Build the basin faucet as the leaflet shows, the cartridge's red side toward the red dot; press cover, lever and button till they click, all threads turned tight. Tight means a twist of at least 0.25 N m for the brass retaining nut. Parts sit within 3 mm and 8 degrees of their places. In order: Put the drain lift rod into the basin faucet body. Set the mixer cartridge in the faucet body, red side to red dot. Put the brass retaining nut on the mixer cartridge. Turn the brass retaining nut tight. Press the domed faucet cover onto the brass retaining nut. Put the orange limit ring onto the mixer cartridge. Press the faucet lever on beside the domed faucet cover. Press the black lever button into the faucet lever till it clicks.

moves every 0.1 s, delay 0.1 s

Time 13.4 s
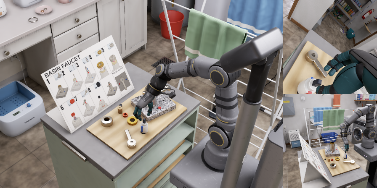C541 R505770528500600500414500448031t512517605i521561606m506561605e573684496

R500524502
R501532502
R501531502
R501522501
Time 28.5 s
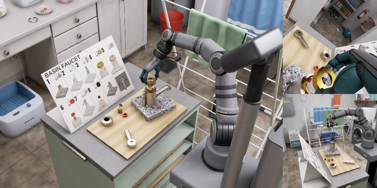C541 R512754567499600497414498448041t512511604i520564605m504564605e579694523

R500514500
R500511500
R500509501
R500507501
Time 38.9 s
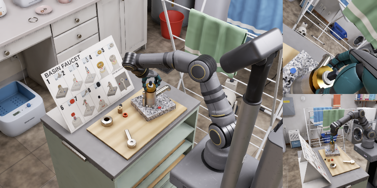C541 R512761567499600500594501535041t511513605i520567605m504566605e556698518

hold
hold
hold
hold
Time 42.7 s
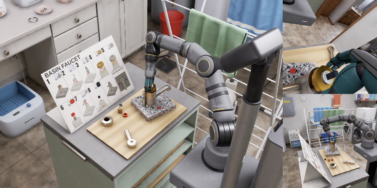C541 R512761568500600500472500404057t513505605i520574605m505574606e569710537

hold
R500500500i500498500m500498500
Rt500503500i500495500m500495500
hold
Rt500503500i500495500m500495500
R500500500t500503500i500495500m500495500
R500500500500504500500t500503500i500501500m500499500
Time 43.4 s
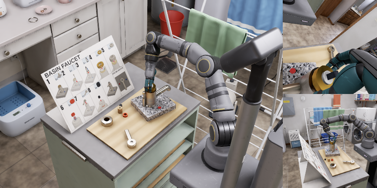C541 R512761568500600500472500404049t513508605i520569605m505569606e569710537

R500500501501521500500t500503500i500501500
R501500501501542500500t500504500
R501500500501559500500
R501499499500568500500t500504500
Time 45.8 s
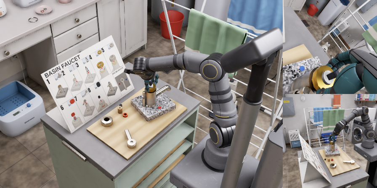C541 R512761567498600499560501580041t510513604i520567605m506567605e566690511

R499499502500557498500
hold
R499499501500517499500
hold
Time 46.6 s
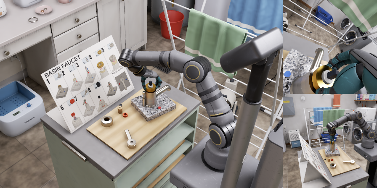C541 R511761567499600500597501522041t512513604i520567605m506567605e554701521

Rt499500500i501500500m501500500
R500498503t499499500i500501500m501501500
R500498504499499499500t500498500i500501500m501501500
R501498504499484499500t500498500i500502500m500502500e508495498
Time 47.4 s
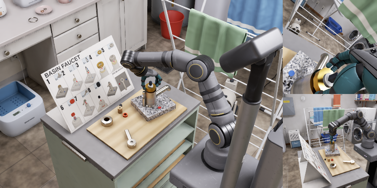C541 R511761568500600500587500548053t511507604i520573605m505572605e558697519

R500500500500428500500t501501500m500498500
R500500500500428500500m500498500
R500500499500428500500
R499500499500432500500
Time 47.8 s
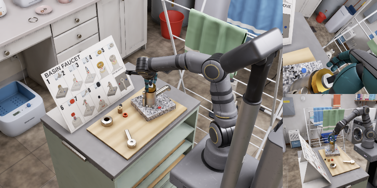C541 R511761568500600499521501598057t513504604i520574605m505574605e572686502

R499499500500439501500
R499499501500446501500
R499498502501450501500
R500498503501452501500
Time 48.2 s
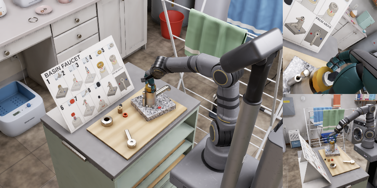C541 R511761567501600498463502593057t513505604i520574605m505574605e576684495

R500499503501453501500
R499499503501449501500
R498499502500442502500e514507537
R498498501500435502500
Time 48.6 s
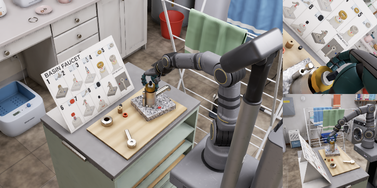C541 R512761568502600499418502558057t513505604i520574605m505574605e578685499

R498498500500430502500
R499498500500428502500
R500499500500427502500
R501500501499427501500
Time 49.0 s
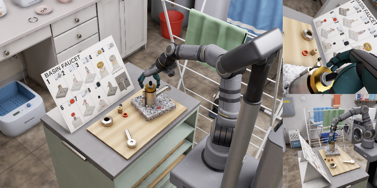C541 R511761568501600500401501489057t513505604i520574605m505574605e583692518

R501500501499427501500
R501501500499428500500
R501501500499428500500
R502501500500440499500
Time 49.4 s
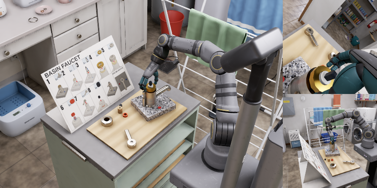C541 R511761568500600500430500428057t513505604i520574605m505574605e580702532

R501501500500460499500
R501500500
hold
hold
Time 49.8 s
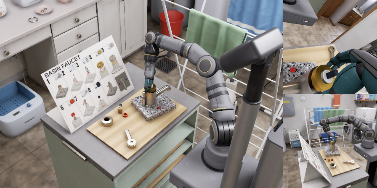C541 R511761568500600500476500403057t513505604i520574605m505574605e570712539

hold
hold
R500500500t500506500i500495500m500495500
hold
Rt500506500i500495500m500495500
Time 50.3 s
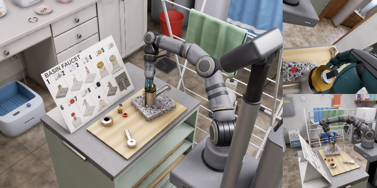C541 R511761568501600500477500403052t513507604i520572605m505572605e569712539

R500500500t500505500i500495500m500495500
Rt500504500i500499500m500495500
R500500501500504500500t500504500i500498500m500498500
R501500501500521500500t501517497i499492499m500493498
R501500501500542501500t502528493i499485498m500487496
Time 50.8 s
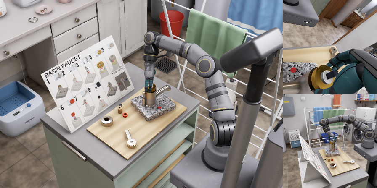C541 R511761568501600500477500403045t513511604i520569605m505568605e569712539

R501500500500559501500t503531491i498483497m499485495
R501500500500568501500t503532491i498481497m499483496
R501500500499571500500
R501500500499571500500t503533490
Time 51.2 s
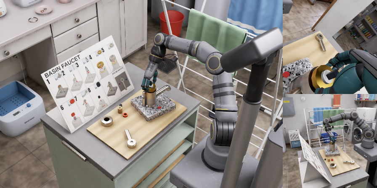C541 R511761568500600500433500426041t513513604i521567605m505566605e579703533

R501500500500572500500i498483497m500485496
R501500500500572500500
R501500500500572500500
R501501500500570500500
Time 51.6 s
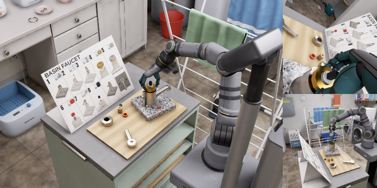C541 R512761568501600499400501503041t511512604i521566605m504566605e582687509

R501501500501564500500
R501500500501556500500t506534490
R500500500501550500500
R500500499500547500500
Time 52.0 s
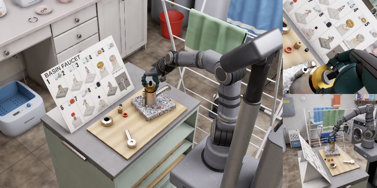C541 R512761567500600499424501565041t512513604i521567605m504566605e577684495

R499501499500546500500
R499501499500546499500
R499501500501552499500
R498500500501559499500t506532490i497481496m501484495
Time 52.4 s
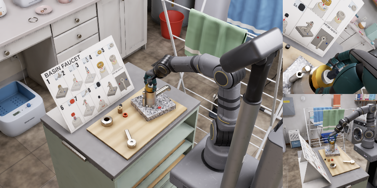C541 R512761567500600498458502591041t512514604i521568605m504567605e576684494

R498500501502566498500e483512545
R498500501502570498500
R498500501502572498500
R498500501501572498500
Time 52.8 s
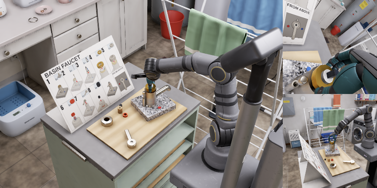C541 R512761567499600498522502598041t513514605i521567605m505566605e572686504

R498500502501572498500
R498500502500570498500e459539541
R498500501500554498500
R499500501500534498500
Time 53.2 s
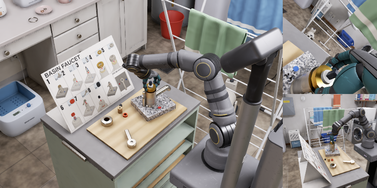C541 R512761567498600499583502555041t513513605i521567605m505566605e561695518

hold
hold
hold
hold
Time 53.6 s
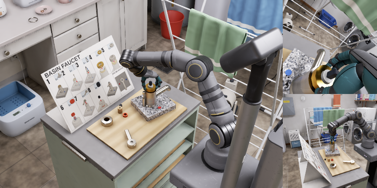C541 R512761567499600500596501529041t513513605i521567605m505566605e556700522

Rt504528492i497484497m500487496
R500499502t502512498i499493499m500494499
R500499504t500499500i500501500m500501500
R500499505500496498500t500499500
R500500506500478498500t500499500i500502500m500502500
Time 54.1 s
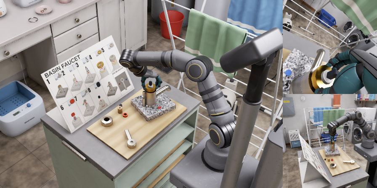C541 R512761567499600500596501528044t513511605i521569605m505568605e556701522

R500500505500456499500t501499500i500502500m500502500
R501500503500438499500t501496500i500505500m500504500e534468472
R501499501500429500500t500491499i500507500m500507500
R501499500500426499500i499504500m500505500
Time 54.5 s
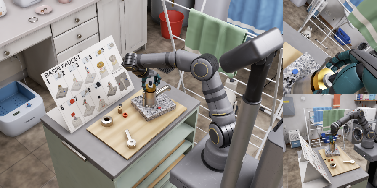C541 R511761569500600500569500573054t514506605i521573605m505572605e564693516

R500500499499426500500t499496500i499500500m500501500
R500500499499426500500t500501500
R499501499499427500500
R499500500500433501500t500503500
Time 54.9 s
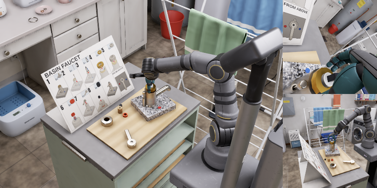C541 R512762568501600498496502600058t513503604i520574605m505574605e575685501

R499499501500441501500
R499498502501447502500
R499498503501450501500
R499498503501451501500e511502515
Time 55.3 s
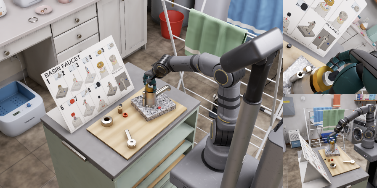C541 R511762567502600498445502584056t513505604i520573605m505574605e577684495

R499498503501450501500
R499498502500443502500
R498498501499435502500
R499498501499429502500e534531571
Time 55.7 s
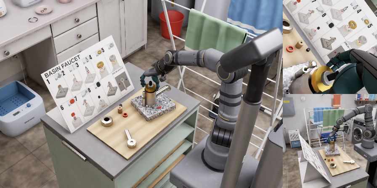C541 R511762568502600500410502543056t513505604i520573605m505574605e581685502

R499499500499426502500
R501500501499426501500
R501500501499426501500
R501501501499426500500
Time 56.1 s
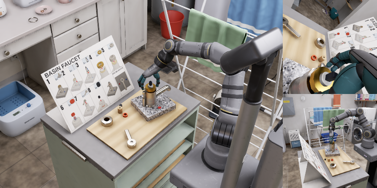C541 R511761568501600500409501458056t513505604i520573605m505574605e588699528

R502502500499426500500
R502502500499426500500
R501501500499428500500
R501501500499446499500
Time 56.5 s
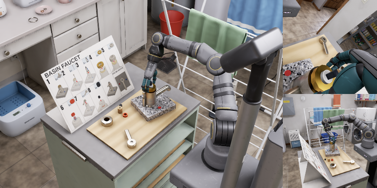C541 R511761568500600500457500410056t513505604i520573605m505574605e580711539

R500500499500467499500
hold
hold
hold
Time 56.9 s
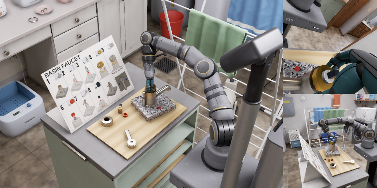C541 R512761568501600500494500400056t513505604i520573605m505574605e568718542

hold
R500500500t500503500i500498500m501498500
Rt500506500i500495500m501495500
Ri500495500m500495500
Rt500505500i500495500m500495500
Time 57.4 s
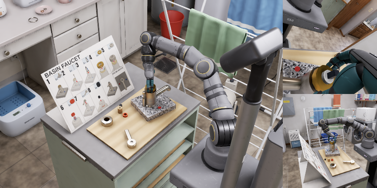C541 R511761568501600500494500400052t513507604i520572605m506572605e567718542

Rt500505500i500499500m500499500
R500500501500504500500i500501500
R500500501500523500500t500505500i500497500m500496499
R501500500500545501500t501517498i499490499m499490498
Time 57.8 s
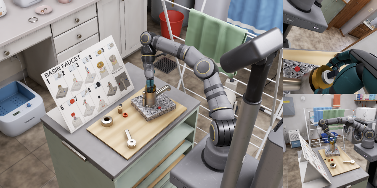C541 R511761568501600500493500400046t513512604i520570605m506570606e568718542

R501500500500563501500t502528493i498483498m499484496
R502500500500573501500t503531491i498482497m499484496
R501500500500576500500t503532490i498481496m500483495e550453459
R501500499499578500500
